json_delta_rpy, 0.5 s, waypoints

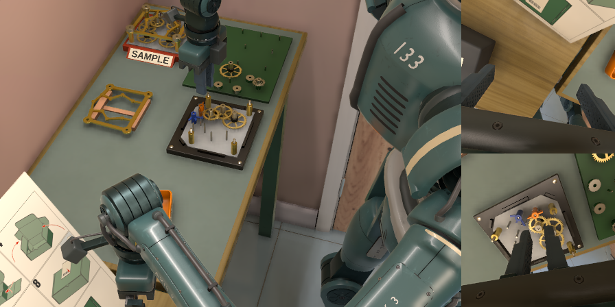R 399 -300 106, -2 1 -100, -46 -89 0, 18. L 456 205 137, 0 0 -100, 0 -100 0, 110. Base. Camera 331 665 940, 1 -68 -73, -100 -3 1

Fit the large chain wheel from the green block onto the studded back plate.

{"right": {"position": {"x": -48.3, "y": -154.1, "z": -33.9}, "rotation": {"roll": 0.7, "pitch": -0.1, "yaw": 0.1}}, "left": {"position": {"x": -0.1, "y": 0.0, "z": 0.0}}, "base": {"forward": -0.2, "left": 0.0, "turn_left": 0.0}}
